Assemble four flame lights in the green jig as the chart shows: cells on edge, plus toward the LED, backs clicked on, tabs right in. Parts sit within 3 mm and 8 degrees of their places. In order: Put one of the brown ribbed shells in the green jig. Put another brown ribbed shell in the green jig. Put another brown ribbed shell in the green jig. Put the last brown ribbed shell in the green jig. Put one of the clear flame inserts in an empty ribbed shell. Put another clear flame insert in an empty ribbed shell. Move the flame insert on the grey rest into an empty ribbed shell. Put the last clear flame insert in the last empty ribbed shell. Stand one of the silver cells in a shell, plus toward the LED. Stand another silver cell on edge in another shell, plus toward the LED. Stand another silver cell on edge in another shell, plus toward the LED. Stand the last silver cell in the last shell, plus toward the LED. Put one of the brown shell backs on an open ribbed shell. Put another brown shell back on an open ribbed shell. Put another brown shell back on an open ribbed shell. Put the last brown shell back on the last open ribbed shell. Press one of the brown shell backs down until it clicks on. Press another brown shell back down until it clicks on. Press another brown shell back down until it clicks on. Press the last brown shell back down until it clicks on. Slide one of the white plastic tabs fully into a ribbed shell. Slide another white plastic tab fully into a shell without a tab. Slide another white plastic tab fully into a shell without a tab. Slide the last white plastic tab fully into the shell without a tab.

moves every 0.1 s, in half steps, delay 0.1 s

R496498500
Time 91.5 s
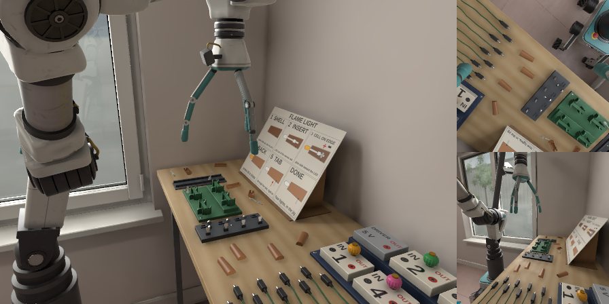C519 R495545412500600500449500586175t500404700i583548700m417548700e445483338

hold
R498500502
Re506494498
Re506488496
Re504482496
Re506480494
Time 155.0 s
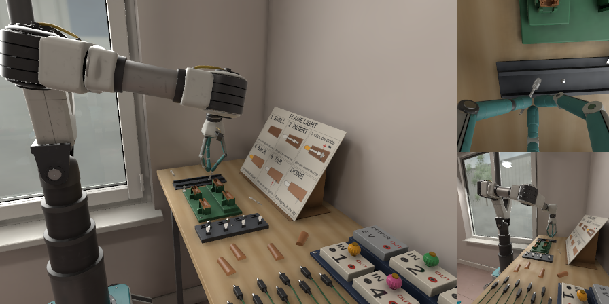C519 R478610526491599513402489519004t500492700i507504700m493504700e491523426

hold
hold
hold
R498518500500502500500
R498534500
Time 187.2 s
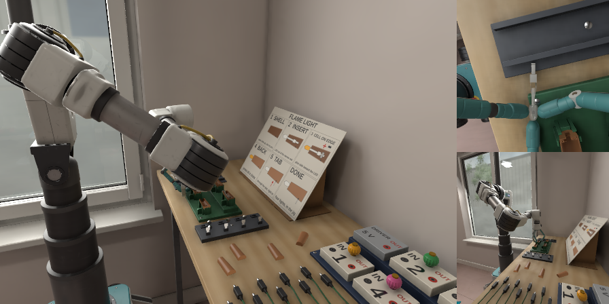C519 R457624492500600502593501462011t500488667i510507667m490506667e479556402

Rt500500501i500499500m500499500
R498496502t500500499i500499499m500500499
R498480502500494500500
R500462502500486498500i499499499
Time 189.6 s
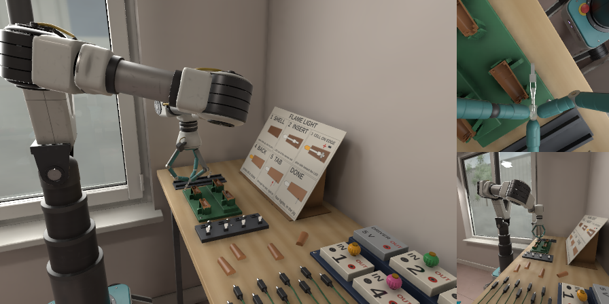C519 R463614493500600500422500562010t500489667i510506667m490506667e493523408

R502512502500418500500
R502510502500438498500
R500506502500462498500
hold
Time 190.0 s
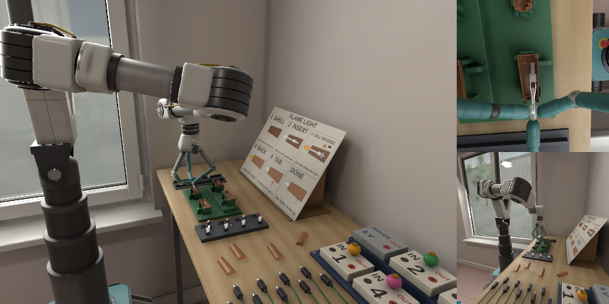C519 R464616494500600500402500520010t500489667i510506667m490506667e493521410

R498500500
R498498500500500500500
hold
hold
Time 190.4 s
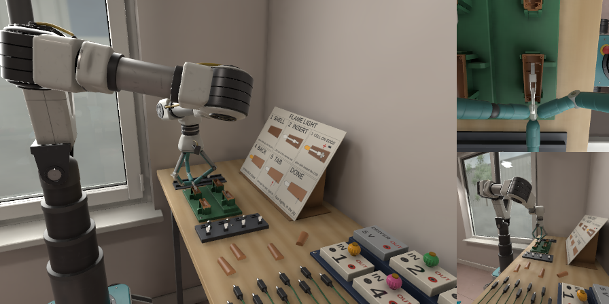C519 R464616494500600500401500515010t500489667i510506667m490506667e493521410

R498500500496502501500
R498500500492502501500
R498502500488502502500
R498502502488502502500
R498504500
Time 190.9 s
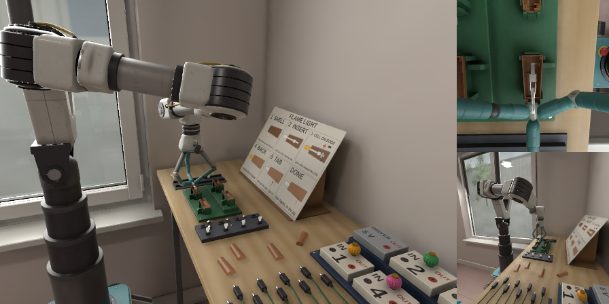C519 R464617493500600496401500516010t500489667i510506667m490506667e493520412

R500504500496500501500
R498504500
R498504500
hold
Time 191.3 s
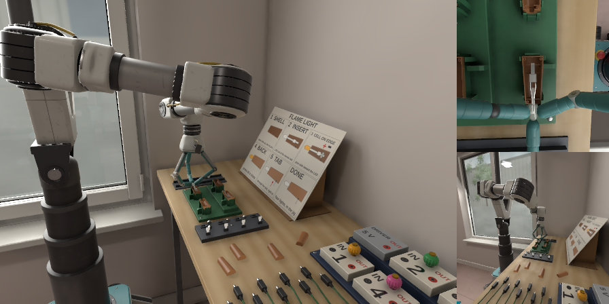C519 R464617493499600493401500517010t500489667i510506667m490506667e493520415

hold
hold
R498502502
R498506502
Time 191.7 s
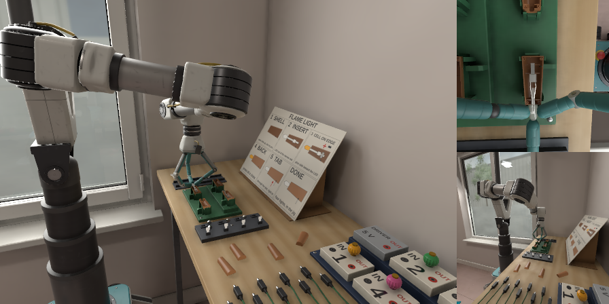C519 R464618493499600493401500517010t500489667i510506667m490506667e493521415

hold
hold
hold
Ri499500500
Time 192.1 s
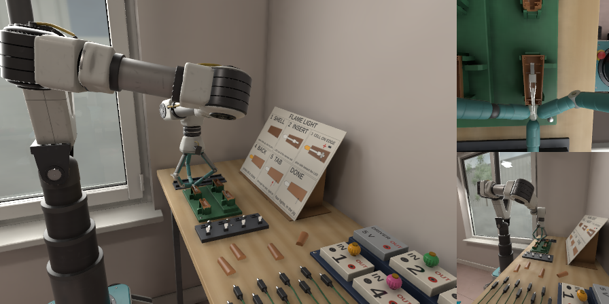C519 R464619493499600493401500517010t500490667i510506667m490506667e493521415

hold
Rt500499500i501500500m499500500
Rt500498500i501501500m499501500
Rt500498500i502501500m498501500
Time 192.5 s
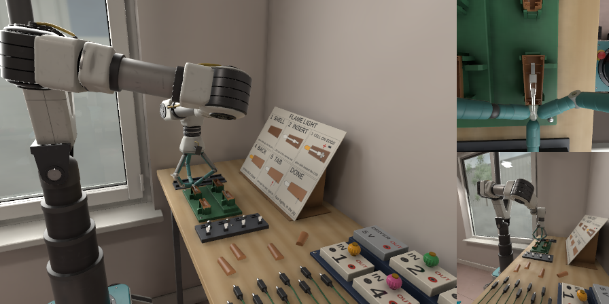C519 R464619493499600493401500517010t500489667i511506666m490506667e493521415

hold
R498496498
R498480498t500498501i501501501
R498464500e505474493
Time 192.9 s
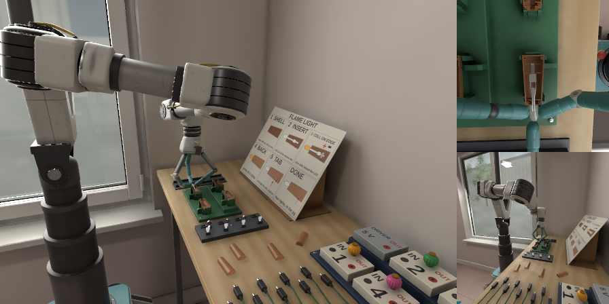C519 R464619493499600493401500516013t500488666i512507666m488507667e493521415

R498466500i499499501
hold
Ri500500501
hold
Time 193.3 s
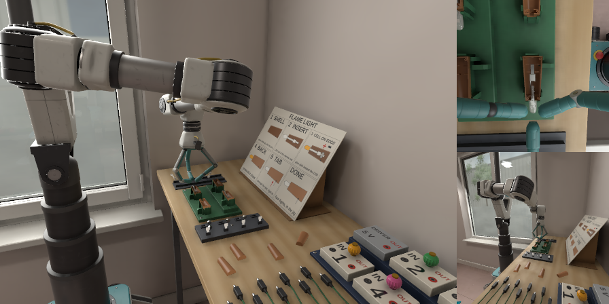C519 R464614493499600493401500517014t500486667i512507667m488507667e493518415

R496498501
R496498501500504500500t500497500i502501500m497501500
R499498506500518498500
R502500512499536496500
R507500519499562496500
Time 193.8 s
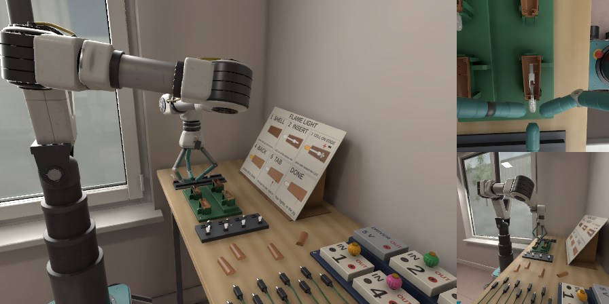C519 R464614493499600493402500520019t500484667i513508668m486508667e493518415

R507500523501580494500
R509502525501594494500
R508502527501598494500e495522509
R510502529501600494500e495520511
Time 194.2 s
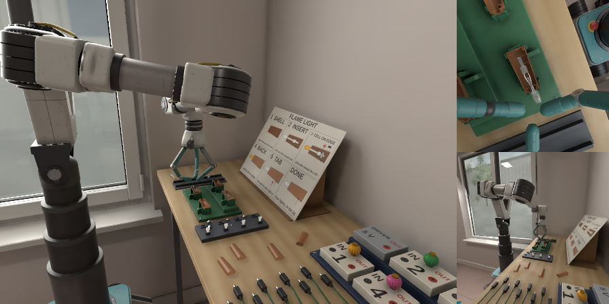C519 R466615497499600493419503559020t500484667i514508668m486508667e493521416

R510502529501600492500
R510502529501600494500
R510502529501600494500
R510502527501602494500
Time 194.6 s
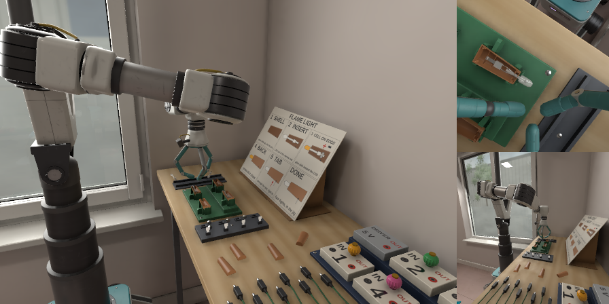C519 R468615502499600495467505594020t500484667i514508668m485508667e492525419

R510502527501602494500
R510502527501600494500e491522511
R510502529501600496500e491522511
R510502529501600496500e491522511
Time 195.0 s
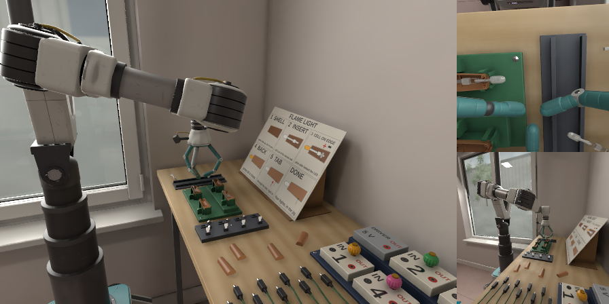C519 R470616506499600496527504596020t500484667i514508668m485508667e490530421

R508502529503602496500e489528511
R510502527503600496500e489528511
R508502527503600496500e487528512
R510502527502600498500e488528514
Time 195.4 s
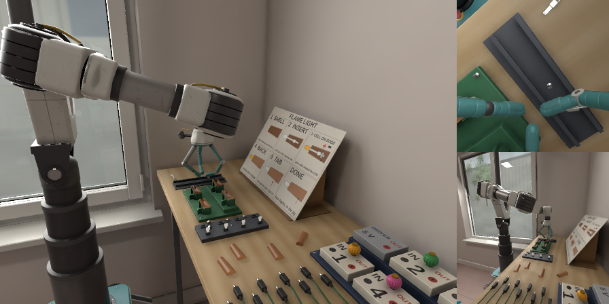C519 R472616512500600497577502563020t500484667i514508668m485508667e488534424

R510502529502602498500e486528516
R510502529502602498500e486530516
R510502529502600498500e486528516
R510502527502598498500
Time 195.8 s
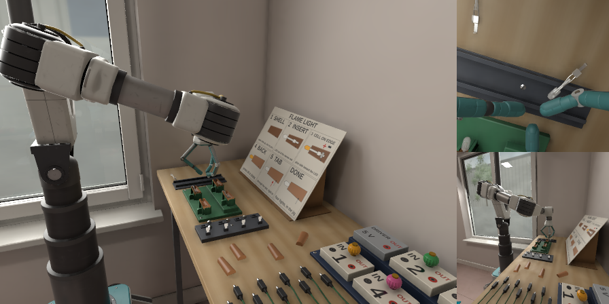C519 R474617516499600499600501507020t500484667i514508668m485508667e486539427

R510500527502594498500
R505502522502580498500
R504500516502562498500
R501500510502536498500
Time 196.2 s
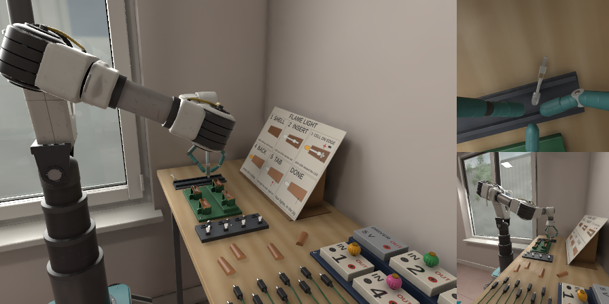C519 R476618521500600499588500453020t500484667i514508668m485508667e483544430

hold
hold
R498498500500502500500
hold
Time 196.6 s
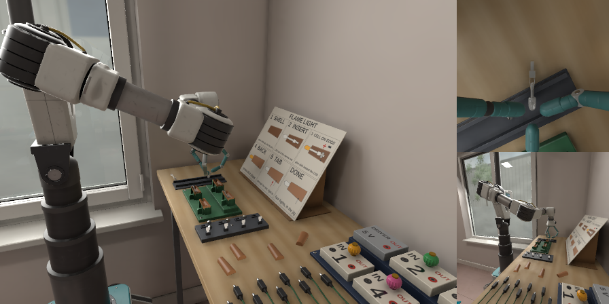C519 R476618522500600500580500440020t500484667i514508668m485508667e482546430

hold
R496520502
R496536502502500498500
R496536502
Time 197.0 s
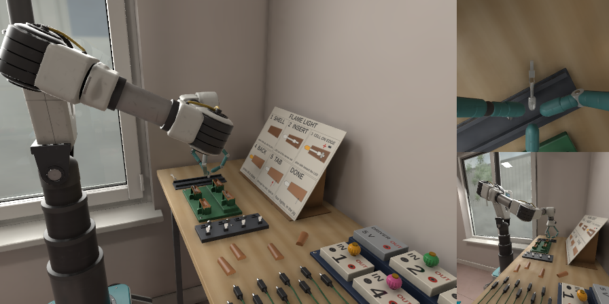C519 R476618522500600500579500439020t500484667i514508668m486508667e482546430

hold
hold
hold
Rt500502500i498498500m502499500
Rt500504500i496497500m504498500
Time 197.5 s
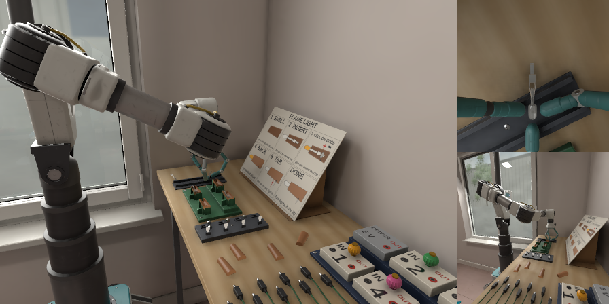C519 R476623522501600501579500439020t500484667i514508668m486508667e481549430

Rt500504500i496498500m504498500
Rt500504500i495498500m504498500
Rt500504500i495498500m504498500
Rt500499500i500500499m504498500
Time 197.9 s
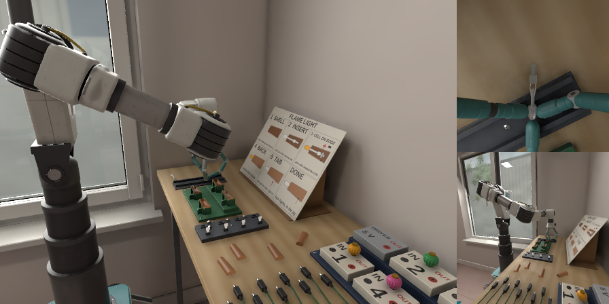C519 R476623522501600501579500439010t500488667i509506668m490506667e481549430

Rt500500499i499498499m501500499
hold
R498496500t500502500e504492499
R498480500500494500500
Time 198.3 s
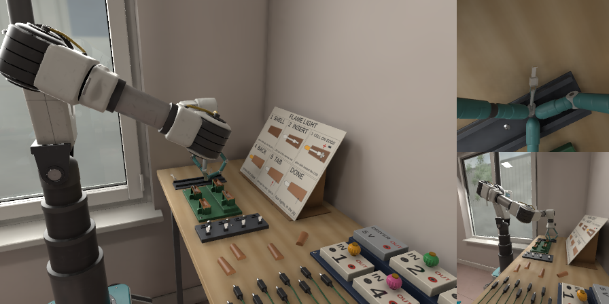C519 R476623522501600501579500439008t500488667i509505668m492505667e481549430

R498460498500486500500t500501500
R499448494500464500500
R500446488498440500500
R504448483498418500500
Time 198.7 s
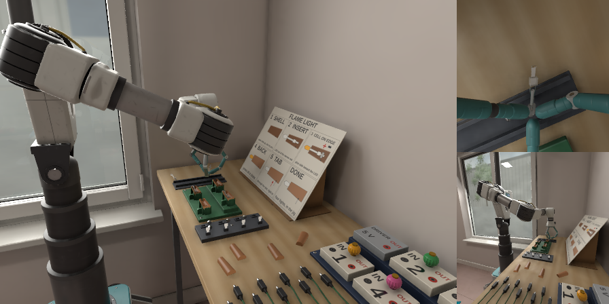C519 R476618522501600501584500446008t500489667i509505668m491505667e483545429

R506452481498406500500e526446483
R506464481498398500500e524450481
R503476479498394500500e520456481
R503490477498392500500e516466480
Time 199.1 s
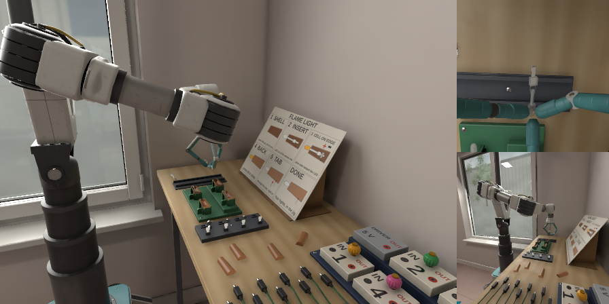C519 R477610519501600501600500496008t500489667i509505668m491505667e487537427

R503494479500392500500e513470478
R503498479500392500500e512474480
R503498479500392500500e511474478
R503498479498392500500e510474481
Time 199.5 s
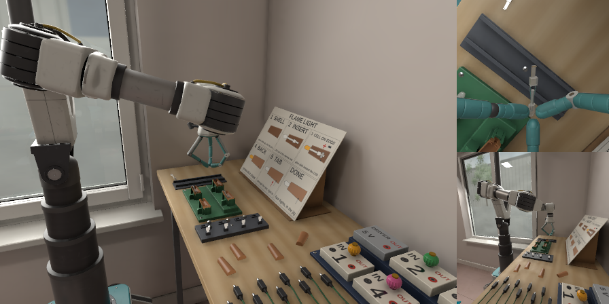C519 R478609515500600501582499558008t500489667i509505668m491505667e489531423

R505498479500390498500e510474481
R505498477500390498500e509474479
R505498477500392498500
R503498479498392500500
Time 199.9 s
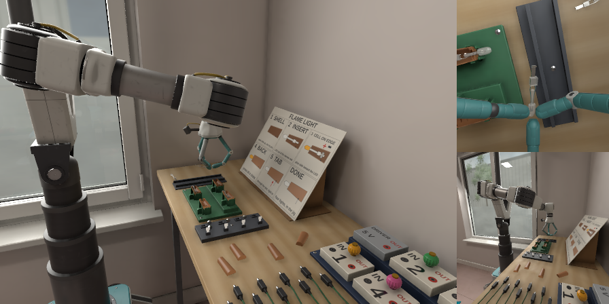C519 R480609511501600501529499596008t500489667i509505668m491505667e491527420

R503498479498392500500
R503500479498392500500
R503502479500392500500e506476481
R505504479500394500500
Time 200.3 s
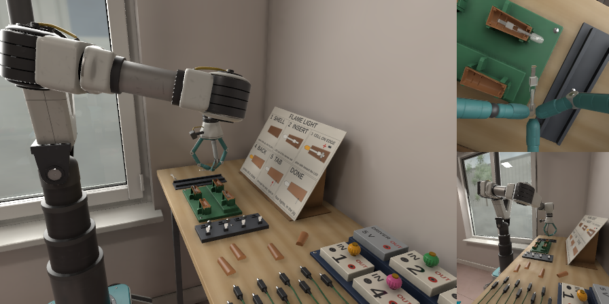C519 R481609507500600500466500594008t500489667i509505668m491505667e492523417

R505506479500394500500
R503510479500398500500
R504512481500404498500
R502512486500420498500
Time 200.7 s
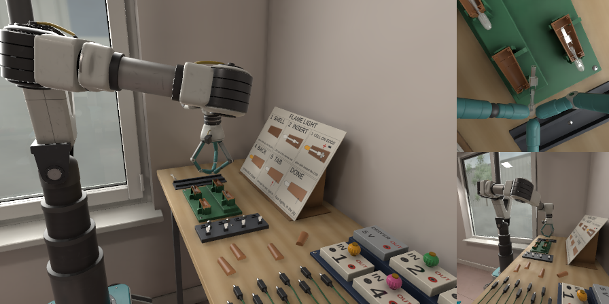C519 R482610503500600500416500555008t500489667i509505668m491505667e493520414

R501510490498438500500
R499506494498464500500
hold
hold
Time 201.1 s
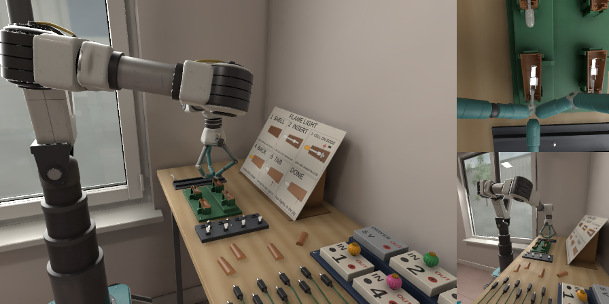C519 R482613501500600500402500518008t500489667i509505668m491505667e493519412

hold
hold
R498488500500498500500
R502478502500494500500
R518478502500482500500
